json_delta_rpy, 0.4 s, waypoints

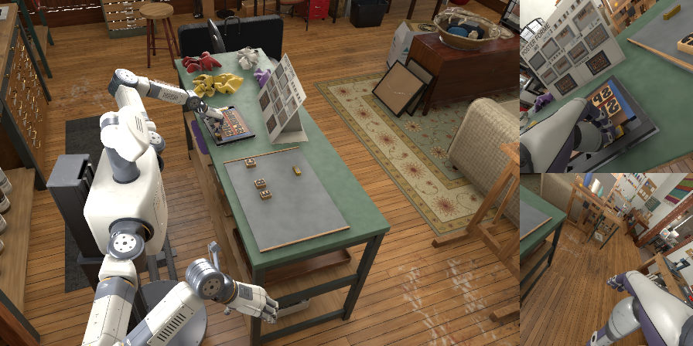R 402 -382 269, 0 0 -100, 100 0 0, 96, tips 15 -12 123, 21 106 124, 4 106 125, -13 107 122, -28 104 102. L 299 676 40, 1 0 -100, -95 -32 -1, 0, tips 15 -41 125, 24 -52 125, 6 -50 125, -10 -40 66, -21 -39 60. Base. Camera 363 -862 1249, 7 71 -70, 100 -7 3

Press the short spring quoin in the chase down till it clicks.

{"right": {"position": {"x": 0.0, "y": 1.1, "z": 0.2}}, "left": {"position": {"x": -2.0, "y": 0.1, "z": -16.0}, "rotation": {"roll": -0.2, "pitch": 0.3, "yaw": 0.0}, "thumb": {"thumb_x": 2.0, "thumb_y": -19.4, "thumb_z": -7.8}, "index": {"index_x": -2.0, "index_y": 7.2, "index_z": -3.2}, "middle": {"middle_x": -0.4, "middle_y": 7.9, "middle_z": -3.7}, "ring": {"ring_x": 0.0, "ring_y": -0.3, "ring_z": -4.8}, "little": {"little_x": 0.9, "little_y": -0.5, "little_z": -4.1}}, "base": {"forward": 0.0, "left": -0.1, "turn_left": 0.0}}
